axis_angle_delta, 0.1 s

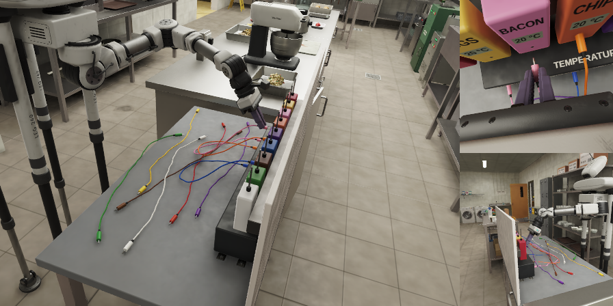R 829 162 166, 55 1 -83, -1 -100 -1, 10. Base. Camera 1002 -885 717, -22 81 -55, 95 31 9

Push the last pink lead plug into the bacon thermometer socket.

position: 0.7 -0.2 -0.1; rotation: 0.16 0.83 -0.54 0.1; gripper: 0.0
base: 0.0 0.0 0.0
